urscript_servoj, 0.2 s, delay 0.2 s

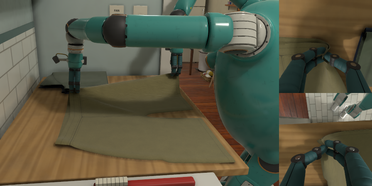R joints 141 42 -123 122 -64 46 135, 355 -61 90, 0 -1 -100, -63 78 -1, 0, tips 0 -4 141, 12 6 144, -12 7 145. L joints 93 54 -75 63 -91 83 -22, 621 285 58, 6 4 -100, 63 -78 0, 0, tips 0 5 141, 12 -7 144, -12 -8 144. Torso joints 457. Base. Camera -124 1050 412, 48 -81 -33, -86 -52 2
servoj([2.4691, 0.7418, -2.1437, 2.1300, -1.1251, 0.7976, 2.3584]) # right
rq_move(255) # right
set_thumb([0.000, -0.004, 0.141]) # right
set_index([0.012, 0.006, 0.144]) # right
set_middle([-0.012, 0.007, 0.145]) # right
servoj([1.6181, 0.9447, -1.3085, 1.1051, -1.5826, 1.4546, -0.3831]) # left
rq_move(255) # left
set_thumb([0.000, 0.005, 0.141]) # left
set_index([0.012, -0.007, 0.144]) # left
set_middle([-0.012, -0.008, 0.144]) # left
set_torso([0.457])
set_base([0.000, 0.000, 0.0000])

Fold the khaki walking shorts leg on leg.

servoj([2.5397, 0.7573, -2.0806, 2.1344, -1.0410, 0.8770, 2.3542]) # right
set_thumb([0.000, 0.016, 0.128]) # right
set_index([0.012, -0.013, 0.134]) # right
set_middle([-0.012, -0.013, 0.134]) # right
servoj([1.6293, 1.0147, -1.2955, 1.2056, -1.5920, 1.4529, -0.3429]) # left
set_thumb([0.000, -0.016, 0.128]) # left
set_index([0.012, 0.012, 0.134]) # left
set_middle([-0.012, 0.011, 0.135]) # left
set_base([0.000, 0.000, 0.0001])
